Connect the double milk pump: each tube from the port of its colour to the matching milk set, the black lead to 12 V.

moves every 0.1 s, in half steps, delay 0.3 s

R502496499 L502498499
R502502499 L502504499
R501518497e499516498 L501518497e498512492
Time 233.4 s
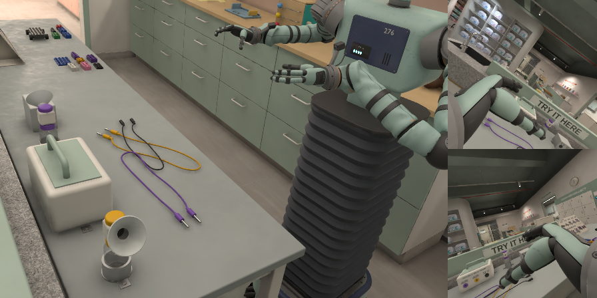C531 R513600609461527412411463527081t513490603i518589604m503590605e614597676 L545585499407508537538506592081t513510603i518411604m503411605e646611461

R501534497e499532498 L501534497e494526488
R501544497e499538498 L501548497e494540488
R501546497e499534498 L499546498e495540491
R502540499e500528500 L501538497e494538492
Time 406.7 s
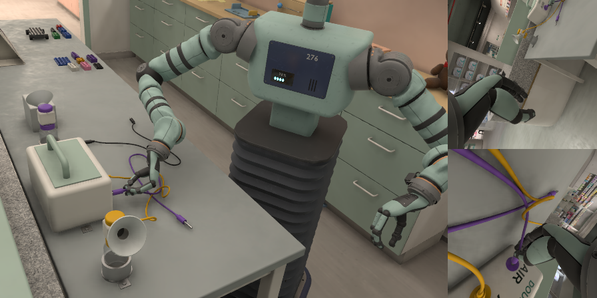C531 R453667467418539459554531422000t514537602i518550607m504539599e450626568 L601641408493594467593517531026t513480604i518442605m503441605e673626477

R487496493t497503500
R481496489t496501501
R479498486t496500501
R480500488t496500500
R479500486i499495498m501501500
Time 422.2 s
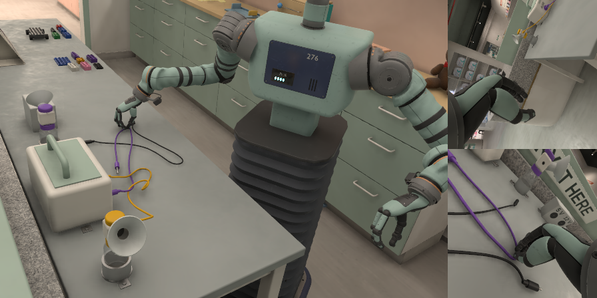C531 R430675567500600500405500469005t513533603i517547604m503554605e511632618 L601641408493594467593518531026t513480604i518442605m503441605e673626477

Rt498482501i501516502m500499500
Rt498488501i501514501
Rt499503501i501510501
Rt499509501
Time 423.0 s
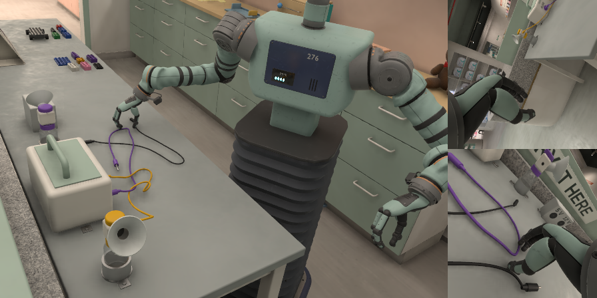C531 R430674567500600500405500468033t513516605i518564605m504559605e511632619 L601641408493594467593518531026t513480604i518442605m503441605e673626477

R499452503500502500500i500492499
R494442505
R491436509
R488434511
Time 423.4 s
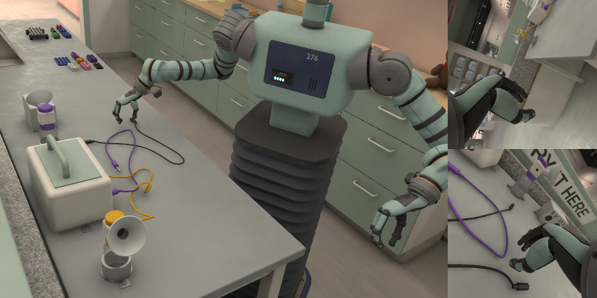C531 R430667567500600500405500469028t513520604i518562606m504559605e509629621 L601641408493594467593517531026t513480604i518442605m503441605e673626477

R488442508
R492456506
R496472505
R498486501
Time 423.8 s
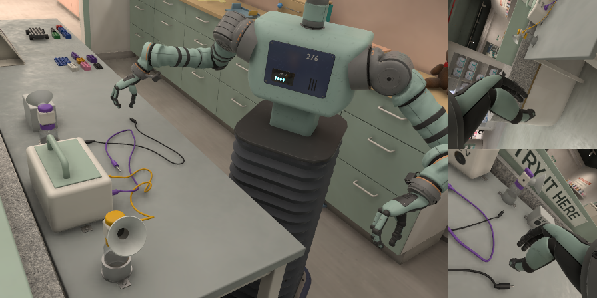C531 R428652570500600500405500469027t513520604i518559605m504559605e503620627 L601641408493594467593517531026t513480604i518442605m503441605e673626477

hold
hold
hold
hold
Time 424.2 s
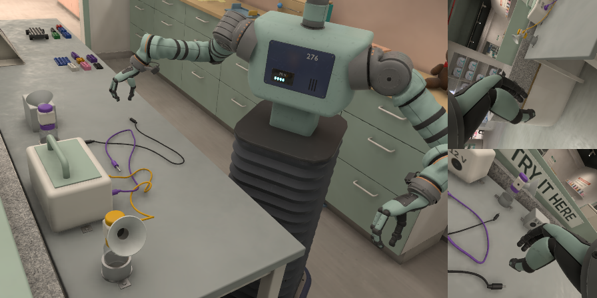C531 R427649570500600500405500469027t513520604i518559605m504559605e501618628 L601641408493594467593517531026t513480604i518442605m503441605e673626477

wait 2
L491498505503494501500
L482500509507486501500
L473502514511480504500
L466502517512474505500
L461504520513472504500
L459504521515470503500
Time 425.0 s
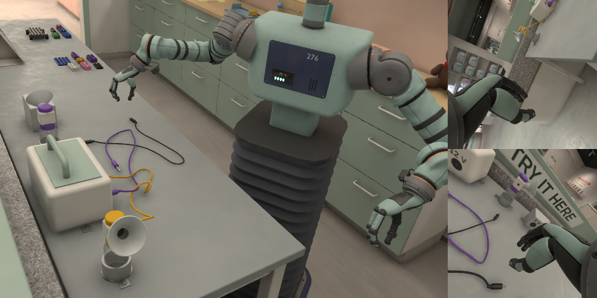C531 R427649570500600500405500469027t513520604i518559605m504559605e501618628 L598641409495595470591517538026t513480604i518442605m503441605e672627477

L459504521515468503500e464520478
L459504521516468505500e460522478
L457502522516468505500e457518477
L457502522516468505500e455518478
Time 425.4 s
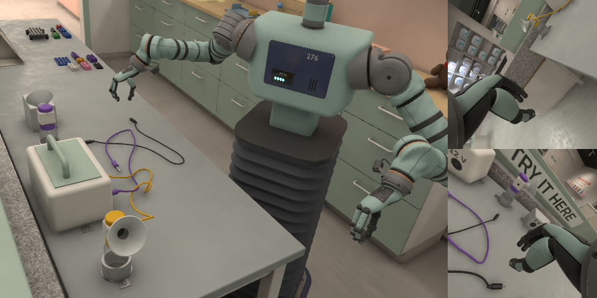C531 R427649570500600500405500469027t513520604i518559605m504559605e501618628 L590642414498598479579514559026t513480604i518442605m503441605e668629473

L459504521516470505500
L461504520515470503500
L463502519513470504500
L466502517512474505500
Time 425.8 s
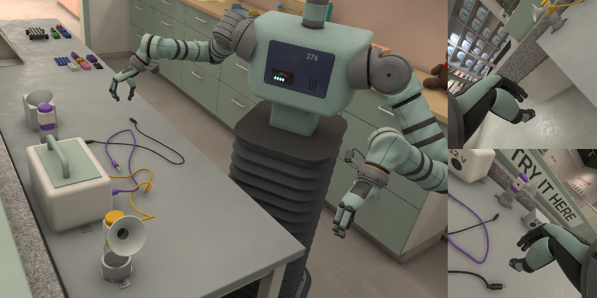C531 R427649570500600500405500469027t513520604i518559605m504559605e501618628 L580644419498600491562508578026t513480604i518442605m503441605e658634469

L475502513509480504500
L485500510507486501500
L494498505
L498498501
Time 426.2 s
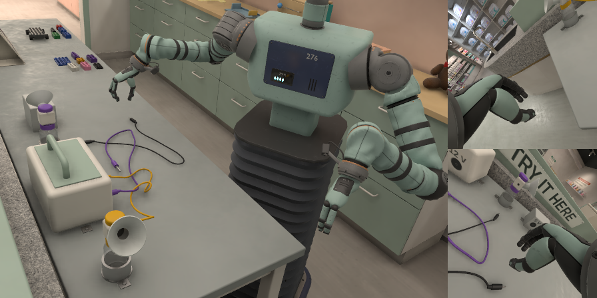C531 R427649570500600500405500469027t513520604i518559605m504559605e501618628 L572645424496600500545502590026t513480604i518442605m503441605e648637465

hold
hold
hold
hold
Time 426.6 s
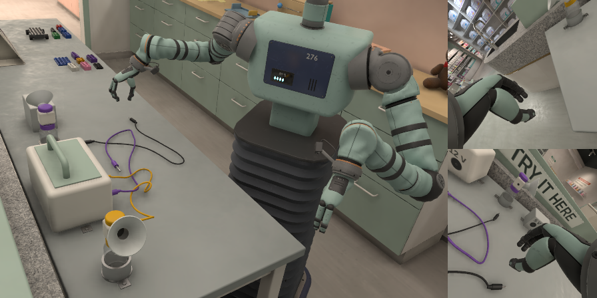C531 R427649570500600500405500469027t513520604i518559605m504559605e501618628 L571645425496600502541500591026t513480604i518442605m503441605e644638464

hold
hold
L503498501
L505498502
L508498503
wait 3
B499497497
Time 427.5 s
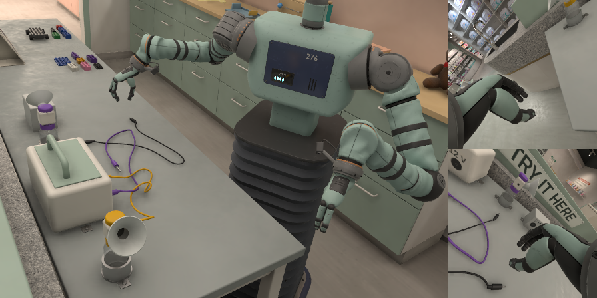C531 R427649570500600500405500469027t513520604i518559605m504559605e501618628 L572645425496600502541500591026t513480604i518442605m503441605e645638464

B495487489
B489474479
L494494510500500500500 B483463469
L489490514 B479454461
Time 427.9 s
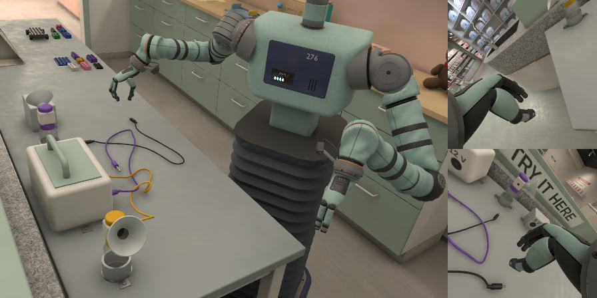C531 R427649571500600500405500470027t513520604i518559605m504559605e501618629 L571645425496600502541500591026t513480604i518442605m503441605e644638464

B476448456
B476447455
B477450458
B480456463
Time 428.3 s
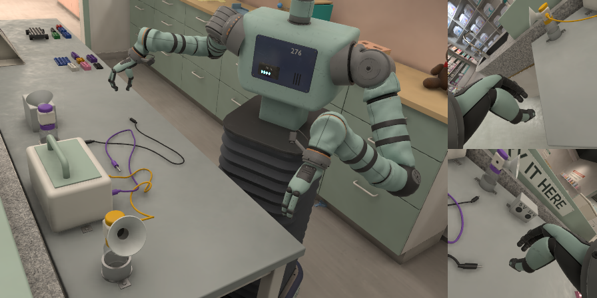C531 R418649601500600500402500480027t513520604i518559605m504559605e498618654 L546645441496600503550500586026t513480604i518442605m503441605e620638473

B484465470
B490477480
B496489491
B500492493
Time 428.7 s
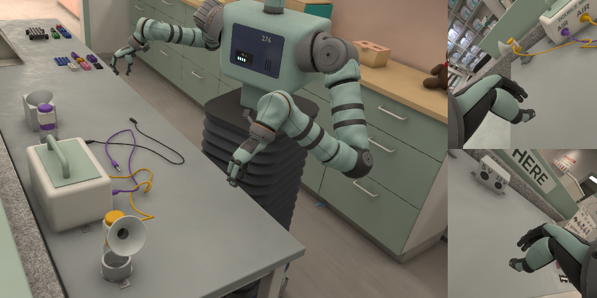C531 R412650634501600500400500491027t513520604i518559605m504559605e498618674 L521645461497600503560500580026t513480604i518442605m503441605e602638482

B503483486
B506469476
B508456468
B509447461
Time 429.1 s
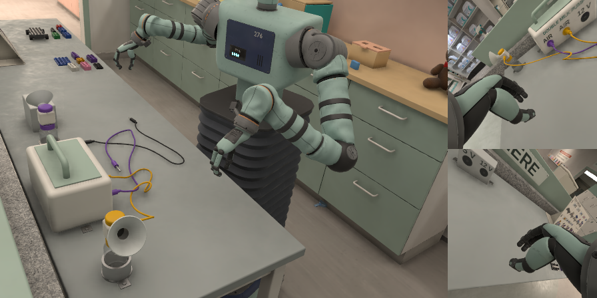C531 R411649646500600500400500495027t513520604i518559605m504559605e498618682 L513645468496600503563500578026t513480604i518442605m503441605e594638486

B509442457
B509442456
B508445459
B507452464
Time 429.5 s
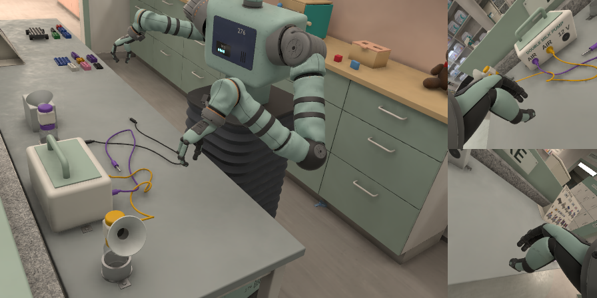C531 R402649667500600500400500505027t513520604i518559605m504559605e492618695 L487645480497600504570500571026t513480604i518442605m503441605e568638491

B506462471
B505475480
B502488491
hold
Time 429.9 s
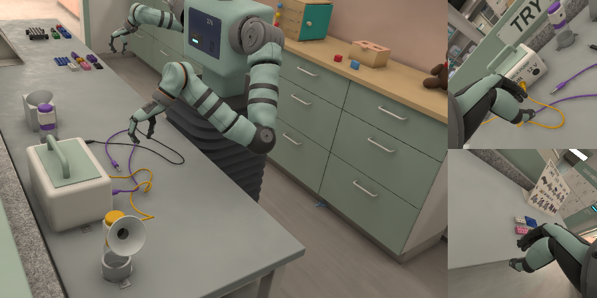C531 R393649697501600500401501517027t513520604i518559605m504559605e486618713 L454645501498600504578499562026t513480604i518442605m503441605e538638501

hold
hold
hold
hold
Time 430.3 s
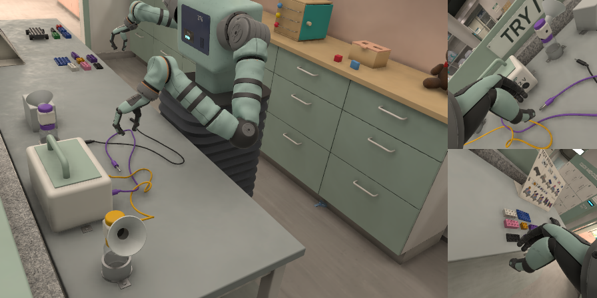C531 R392649705500600500402500521027t513520604i518559605m504559605e485618719 L445645507498600504581500559026t513480604i518442605m503441605e529638505

hold
hold
hold
L493510490
